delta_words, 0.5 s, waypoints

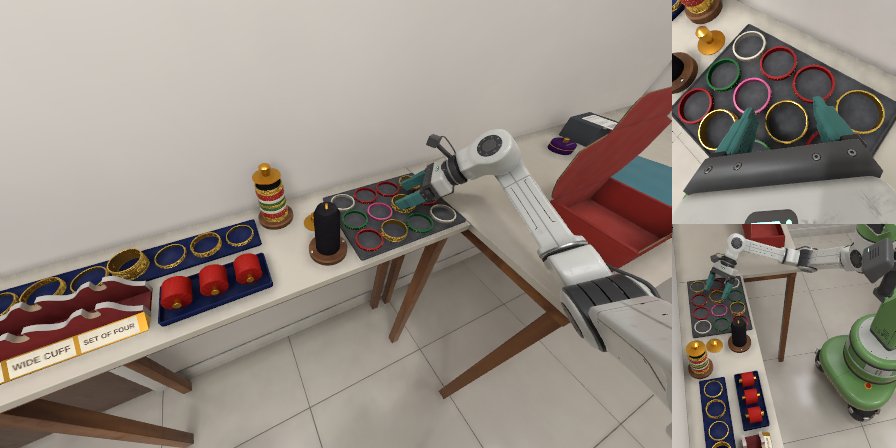R 187 428 529, -66 70 25, 35 0 94, 78. Base. Camera 1372, 0 72 70, 100 0 0

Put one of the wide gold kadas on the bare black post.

R down 20 tipaway 0 close 15 B500500500
